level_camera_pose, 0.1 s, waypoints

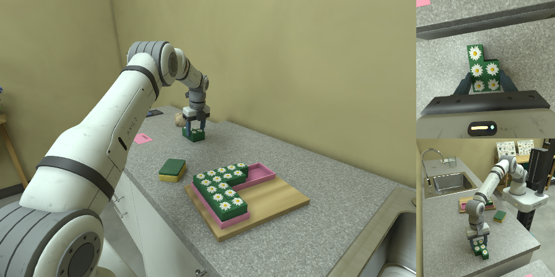R -62 365 917, -10 99 14, 82 0 57, 61. Camera 401, 0 40 92, 100 1 0
R485591479490599514582500557061

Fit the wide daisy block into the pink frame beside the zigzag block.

R485582479490598514582500557057
